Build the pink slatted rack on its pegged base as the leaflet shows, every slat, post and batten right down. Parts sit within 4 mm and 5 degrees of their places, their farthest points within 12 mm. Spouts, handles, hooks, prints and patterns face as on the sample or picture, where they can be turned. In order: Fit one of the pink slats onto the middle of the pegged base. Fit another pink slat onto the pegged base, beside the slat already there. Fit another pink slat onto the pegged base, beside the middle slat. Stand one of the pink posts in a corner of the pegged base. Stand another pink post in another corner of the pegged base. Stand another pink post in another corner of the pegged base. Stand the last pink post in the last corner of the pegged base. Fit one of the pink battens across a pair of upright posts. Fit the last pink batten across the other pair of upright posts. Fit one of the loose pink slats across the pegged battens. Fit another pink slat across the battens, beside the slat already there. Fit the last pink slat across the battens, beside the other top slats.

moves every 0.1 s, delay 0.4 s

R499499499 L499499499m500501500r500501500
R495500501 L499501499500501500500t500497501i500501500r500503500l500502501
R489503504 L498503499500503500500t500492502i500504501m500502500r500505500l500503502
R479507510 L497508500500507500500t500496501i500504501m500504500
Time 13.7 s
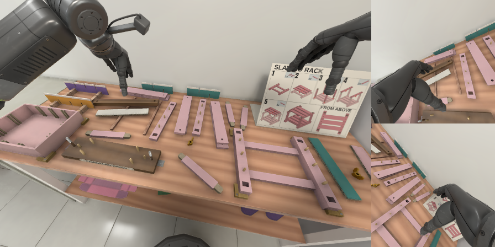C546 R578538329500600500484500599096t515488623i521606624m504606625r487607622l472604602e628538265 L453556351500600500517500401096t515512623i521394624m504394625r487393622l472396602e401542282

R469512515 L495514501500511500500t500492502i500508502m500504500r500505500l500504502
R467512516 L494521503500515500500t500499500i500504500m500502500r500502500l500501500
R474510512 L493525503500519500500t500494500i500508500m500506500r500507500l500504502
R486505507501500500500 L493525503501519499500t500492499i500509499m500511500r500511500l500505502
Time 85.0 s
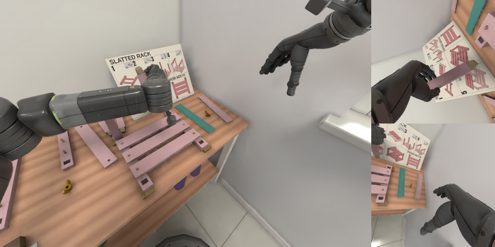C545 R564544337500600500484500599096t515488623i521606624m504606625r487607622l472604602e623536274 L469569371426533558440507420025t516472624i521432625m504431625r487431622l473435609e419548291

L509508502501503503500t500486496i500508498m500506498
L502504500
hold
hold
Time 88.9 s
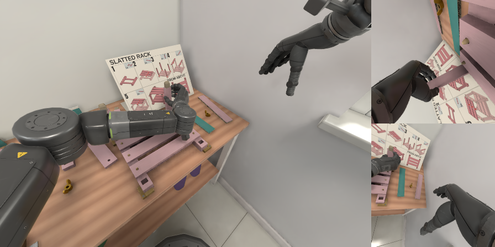C545 R563544337500600500484500599096t515488623i521606624m504606625r487607622l472604602e622536275 L484587377429518568431501427023t513470624i521433625m504432625r486431622l471435609e432558295

hold
hold
hold
L498510499
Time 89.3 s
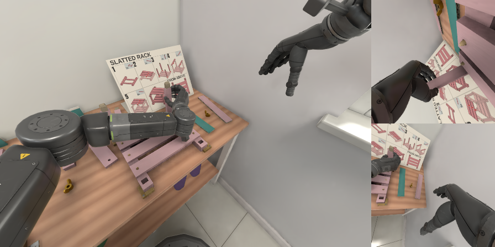C545 R563544337500600500484500599096t515488623i521606624m504606625r487607622l472604602e622536275 L484587378429517568431502428023t511470623i520433625m503431625r486431622l471435609e432559296

L499504499t505475491i500514496m501508497r501504499
L499502499t501491498i500505499m500503499r500501500l501500500
L499501499t499500500i500499500m500499500r500499500l499499500
L499500499t499501500i500499500r500498500l499498500
Lt499501499i500498500m500498500r500498500l499497500
L499498498t500501499i500498500m500497500r500497500l500496500
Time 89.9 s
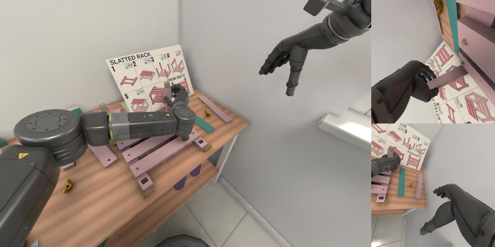C545 R563544337500600500484500599096t515488623i521606624m504606625r487607622l472604602e622536275 L484587377429519568431500428024t512471624i520432625m503431625r487431622l472436609e432558295

Lt501506500i500494500m500494500r500495500l501492500
L502496496t503510500i501492500m501493500r500493500l500489500
L505495493t503508501i501494500m501496500r501496500l501491500
L510490489499500499500i501498500
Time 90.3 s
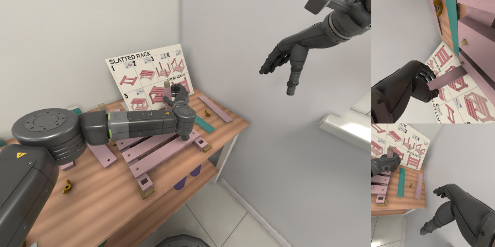C546 R563544337500600500484500599096t515488623i521606624m504606625r487607622l472604602e623536274 L484587377429520568431499428029t511474624i520430625m503429625r486429622l471433609e432558294

L511484486497501497500t502498501i500503500m501503500r501503500l501501500e503489501
L509470486493502494500t501494500i500502500m501501500l501502500e497479500
L504457488489503492500t501498500i500502500m500502500
L499447490486504490500i500502500m500502500
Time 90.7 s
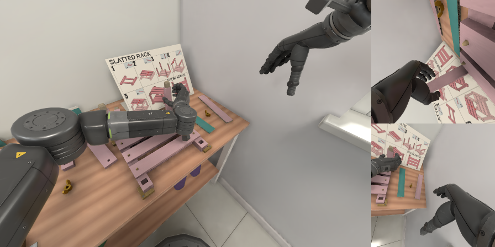C545 R563543337500600500484500599096t515488623i521606624m504606625r487607622l472604602e623536274 L485586375429520568431499428045t514483624i521423625m503423625r487423622l471422609e432557295

L494446492484505488500t500501500
L484456493484505488500i500501500m500501500
L474473492485505488500e470486490
L460494491486504488500
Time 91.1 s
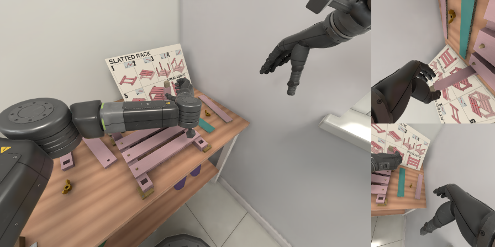C546 R563543337500600500484500599096t515488623i521606624m504606625r487607622l472604602e622536274 L489571370435536567428496431039t515480624i521425625m504425625r488426622l472423609e429547294

L449509490486503489500
L443519491486503489500
L442521491487503490500
L442522491487503490500
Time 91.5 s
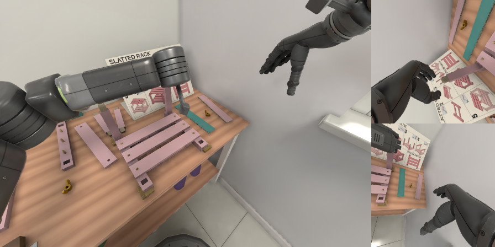C545 R563544337500600500484500599096t515488623i521606624m504606625r487607622l472604602e622536274 L482560367445557562423495437038t515480624i521427625m504426625r488426622l472423609e417541290

L442522490486503490500e461515473
L444523492486503489500e466514473
L448526494486503489500e474515478
L455534498485503488500e483519484
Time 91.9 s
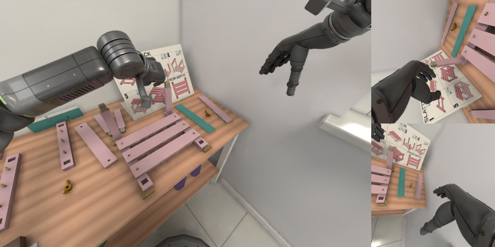C545 R564544337500600500484500599096t515488623i521606624m504606625r487607622l472604602e623536274 L458569363459576550419495442038t515480624i521427625m504426625r488426622l472424609e398549281

L461542502484504488500
L468545505484504488500
L473547505485504488500
L479545505488503490500
